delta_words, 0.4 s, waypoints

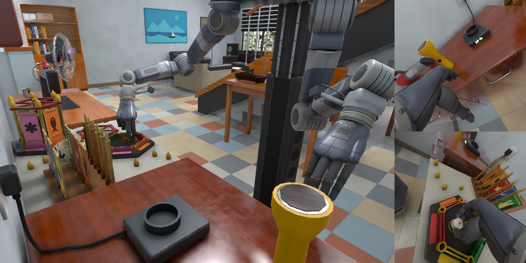R -272 387 943, -1 100 1, 16 1 -99, 23, tips 15 27 124, 24 64 125, 6 65 125, -10 43 56, -22 42 51. L 266 287 432, 0 100 0, 78 0 63, 96, tips 15 12 123, 21 -106 124, 4 -106 125, -13 -107 122, -28 -104 102. Base. Camera 1181, 0 37 93, 100 -1 0

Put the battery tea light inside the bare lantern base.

R down 9 tipaway 0 close 15t501511497i499495499m500494497r500500500l500500500 B500500500
